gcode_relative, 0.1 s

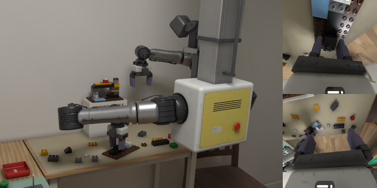R 528 37 311, 0 0 -100, 0 -100 0, 94. L 373 255 44, 0 -1 -100, -92 -39 0, 43. Base. Camera -1098 1057 734, 82 -52 -24, -52 -85 5

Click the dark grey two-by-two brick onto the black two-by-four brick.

T2 G91 G1 X0.0 Y-0.7 Z5.0
